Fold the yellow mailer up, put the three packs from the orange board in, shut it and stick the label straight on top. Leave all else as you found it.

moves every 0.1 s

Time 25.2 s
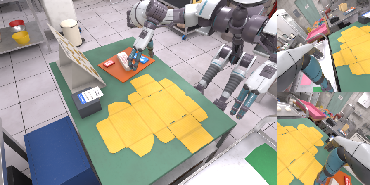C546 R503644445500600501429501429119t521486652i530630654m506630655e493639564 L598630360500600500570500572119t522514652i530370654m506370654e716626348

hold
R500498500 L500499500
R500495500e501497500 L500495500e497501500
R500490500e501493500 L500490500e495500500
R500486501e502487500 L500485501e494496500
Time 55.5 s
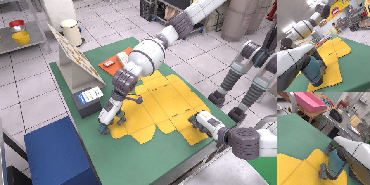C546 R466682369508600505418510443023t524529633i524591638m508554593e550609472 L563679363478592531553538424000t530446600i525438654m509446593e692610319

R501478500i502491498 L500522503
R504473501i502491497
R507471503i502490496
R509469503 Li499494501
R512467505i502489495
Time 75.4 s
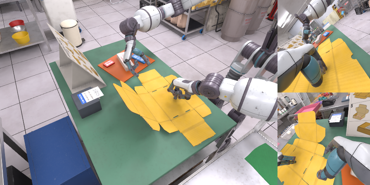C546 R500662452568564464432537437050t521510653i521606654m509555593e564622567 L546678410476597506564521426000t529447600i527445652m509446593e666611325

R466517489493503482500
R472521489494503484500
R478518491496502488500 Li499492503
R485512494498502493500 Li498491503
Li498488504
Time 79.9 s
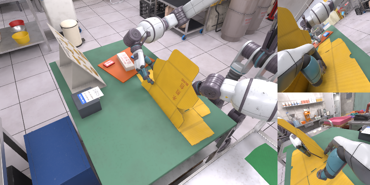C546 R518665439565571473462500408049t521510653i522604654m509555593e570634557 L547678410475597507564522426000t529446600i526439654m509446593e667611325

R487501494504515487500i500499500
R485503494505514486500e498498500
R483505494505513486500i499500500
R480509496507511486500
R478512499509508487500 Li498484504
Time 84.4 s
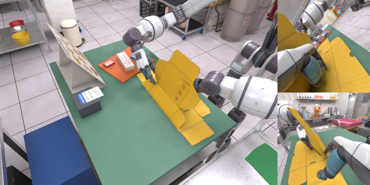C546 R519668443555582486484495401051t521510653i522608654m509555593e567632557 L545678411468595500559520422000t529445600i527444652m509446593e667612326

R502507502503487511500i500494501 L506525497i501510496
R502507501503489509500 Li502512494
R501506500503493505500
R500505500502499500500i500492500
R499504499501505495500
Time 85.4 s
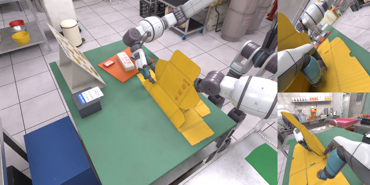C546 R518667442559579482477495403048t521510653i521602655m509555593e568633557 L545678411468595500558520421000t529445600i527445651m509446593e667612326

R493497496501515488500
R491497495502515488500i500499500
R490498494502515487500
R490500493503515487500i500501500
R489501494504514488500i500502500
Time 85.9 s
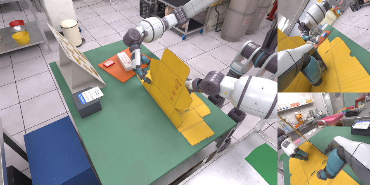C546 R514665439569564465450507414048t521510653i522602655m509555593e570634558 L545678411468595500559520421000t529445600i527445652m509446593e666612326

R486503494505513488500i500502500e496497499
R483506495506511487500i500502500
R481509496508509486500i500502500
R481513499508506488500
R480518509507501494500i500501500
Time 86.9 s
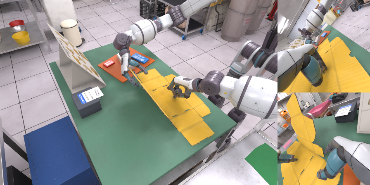C546 R500675447577555468446531422050t521510653i522606655m509555593e563631551 L545678411468595500559520421000t529445600i527446652m509446593e666612326

hold
R499502499
hold
R500502499
R500502498 Li502511495
hold
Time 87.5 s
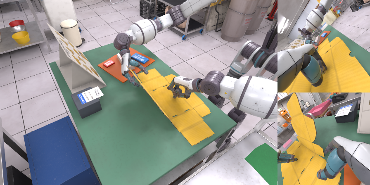C546 R501675447577556468445531422050t521510653i522606655m509555593e563630552 L545678411468595500558520421000t529445600i527445652m509446593e666612326

hold
hold
R507500502500503501500 Li502512494
R516497505499506502500
R523495508498510504500
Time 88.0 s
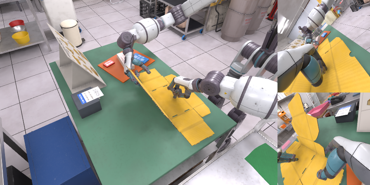C546 R505674448573557463440529425050t521510653i521606655m509555593e567631557 L545678411468595500558520421000t529446600i527446652m509446593e667612326

R526493507496514505500 Li503512494
R529493502496514505500
R531493497496512505500e528499539
R529494490497509505500e522499528
R527496485498507506500
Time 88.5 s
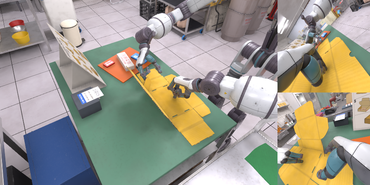C546 R520670446557562446423517438050t521510653i521606655m509555593e582632578 L545678411468595500558520421000t529446600i527446651m509446593e666612326

R524498479499508507500
R521501476499510507500 Li502511495
R517504475499511508500
R512505476500511508500
R508505478500510507500 Li501509496
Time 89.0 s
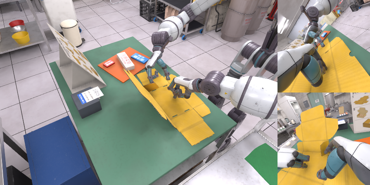C546 R528671434537569438412505453050t521510653i521605655m509555593e591637578 L545678411468595500558520421000t529446600i527445652m509446593e667612326

R504505483501508505500 Li501508496
R501503495500503501500 Li501507496
R499499507500497498500 Li501507496
R499495519500494496500 Li502510495
R501490523500494496500
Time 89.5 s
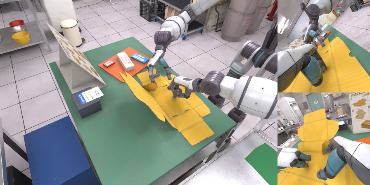C546 R530669436537569438412505453050t521510653i521605655m509555593e592638580 L545678411468595500558520421000t529445600i527445651m509446593e667612326

R503488522500496497500
R504489518 Li502511495
R502494510
R499499503 Li503512495
hold
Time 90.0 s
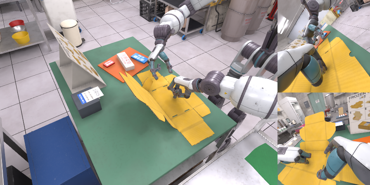C546 R532664443540568438413506451050t521510653i521605655m509555593e592631588 L545678411468595500558520421000t529446600i527446652m509446593e666612326

L505525496
Li502510495
Li502510495
Li502509495
R498501499 Li502510495
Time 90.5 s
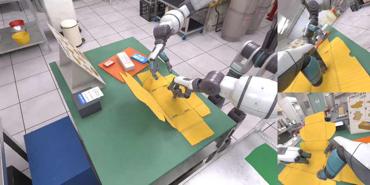C546 R532664443540568438413507451050t521510653i521605655m509555593e592631588 L545678411468595500558520421000t529446600i527445652m509446593e666612326

R498501499 Li502510495
hold
Li502511495
hold
R499501499501499501500t501502499i500496496 L505519496i503512495
R501500499503497504500t501505495i501493490 L505509496
R503497500506494507500t502509488i502491486 L502497494i502511495
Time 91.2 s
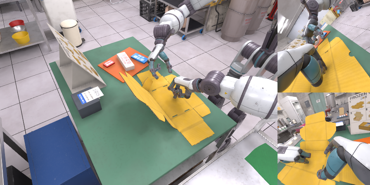C546 R532664443540569439414506450047t521511653i522602652m509555593e591630588 L546678411469595500559519421000t529446600i526444652m509446593e667612325

R505495502508492510500t503511482i503491485 L496485491i502511495
R506494504509490512500t502508485i502491490 L486480483i501507497
R509496504510490512500t501508491i501497495 L476490473i498500500
R508498504510490512500i500497499 L476505473t501498499i496498500
R508498503510490512500t500503499i501497500 L485515483t501498499i499497501
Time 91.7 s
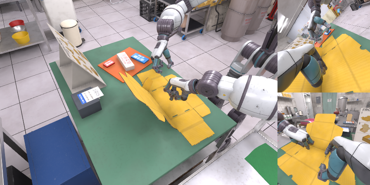C546 R535661445531586459423498436025t524527633i525590635m509555593e585624589 L538672401470595499559517421000t529447600i527444652m509446593e663606323

R508498503510490512500 L495521494t501498499i499498501
R510497504510490513500t500501500i500498500 L500520499i500498501e499505504
R517501500510491513500 L502519501i500498501e499505503
R528510493510495513500t500504499i500496499m500500498 L502518501
R539519486510500513500t500501500i500501500m500500501 L502521501
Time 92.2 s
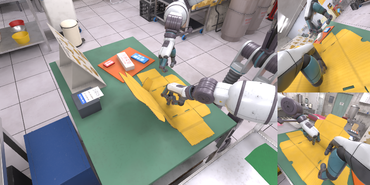C546 R540660447517596478435494425022t524529633i525586635m509555592e581623587 L536678399470595499559518421000t530446600i526443653m509446593e662607325

R544522481509503513500i500501500 Li499497501
R544525478508505512500
R542528476506507510500
R535526479503509508500 Li499496501
R525523483501508505500 Li499495502
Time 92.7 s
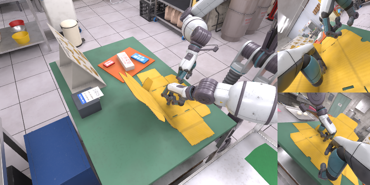C546 R563674436494599492429490430021t524529633i525587635m509555593e595645572 L536678399469595500559519421000t530446600i526443653m509446593e662607325

R514516489500506502500
R504509494500503501500 Li499497501
R499503498 Li499495502
hold
Li499494502
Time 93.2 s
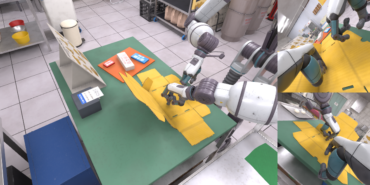C546 R567678433491599492426488434021t524529633i525587635m509555593e601650568 L536678399469595500559519421000t530446600i526442653m509446593e662607325

Li499495502
Li499495502
Li499494502
R497500499 Li499493502
hold
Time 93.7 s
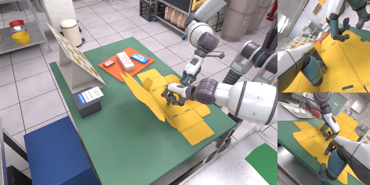C546 R567678433491599492426488434021t524529633i525587635m509555593e601650568 L536678399469595500559519421000t530446600i526442653m509446593e662607325

Li499493502
Li499492502
R498503499
R501509497
R504516495e506503498 Li498491503
R503519495e506503499
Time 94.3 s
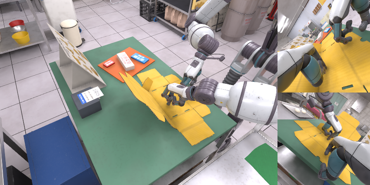C546 R568682431491599492426488434021t524529633i525587635m509555593e602651567 L536678399469595500559519421000t530447600i526441653m509446593e662607325

R499517497e505502501 Li498490503
R494511497e501501499
R490506496t500500501e497501497
R487506494e496501496
R487506494e497501496
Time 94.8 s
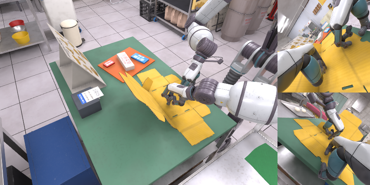C546 R566684430491599492426488434020t524530632i525587635m509555593e602652565 L536678399469595500559519421000t530446600i526441653m509446593e662607325

Rt500499502e499500499
R493506498
hold
Rt499501501
R494506498
R493503497t498501501
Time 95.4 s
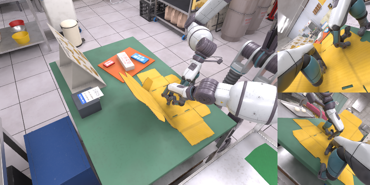C546 R565684429492599493426489434022t525528633i525587635m509555593e601651565 L536678399469595500559519421000t530446600i526441653m509446593e662607325

R492500497
R491497497t498503501 Li498490503
R491495497
R492492497t498506498
R492491497499500500500
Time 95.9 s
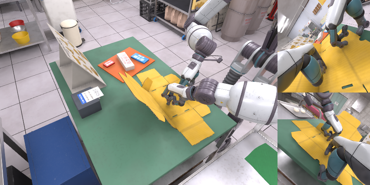C546 R564681429491599492426488434026t525524636i525587635m509555593e600651564 L536678399469595500559519421000t530446600i526440654m509446593e662607325

R491489496t498509496
R490486495t498510495
R487482493498497502500t498512494
R483480492497495503500t499513494
R478481492496493503500t500513494 Li499493502
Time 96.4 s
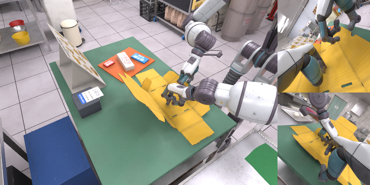C546 R560671427489599489429484431024t523526633i525587635m509555593e596650563 L536678398468595499559519421000t530446600i525438654m509446593e662607325

R474486492496493503500t500513495 L502521504
R471493494496493504500t500511496e480485508
R469499496496493503500 Li499494501
R467504498496494503500t499503501 Li499495501
R467508500497495502500t498498504
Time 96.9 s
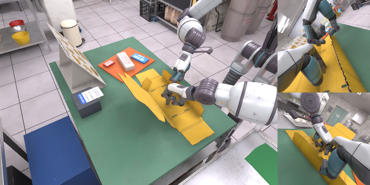C546 R547667425485597481439476425009t525541626i525587635m509555593e586642567 L536678399468595500559520421000t530445600i525438654m509446593e662607325

R469513501498496501500t498494505
R471513500t498493505 Li499496501
R475512499t499494505
R479512499t499494504 Li498489503
R486509499t499495503 Li500497501
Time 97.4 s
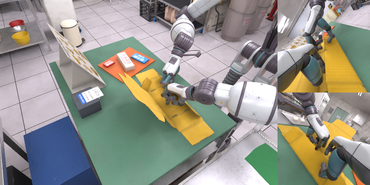C546 R536673425485597480441475423019t524531634i525587635m509555593e583639568 L535678399468595500559519421000t530445600i525438654m509446593e662607325

Rt499496502
Li500499500
Li500501500
R500502500t499498500i500502500 Li500502500
R508497501t499494501i499505500 Li501503499
